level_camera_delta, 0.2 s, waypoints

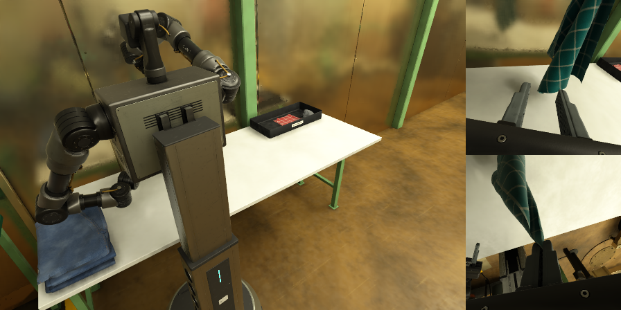R -386 473 1351, 40 90 -14, 76 -24 61, 2. L -474 725 1113, 5 24 97, 100 -8 -4, 36. Base. Camera 964, -4 54 84, 100 7 0

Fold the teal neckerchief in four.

R500500500500500500498 B500500500
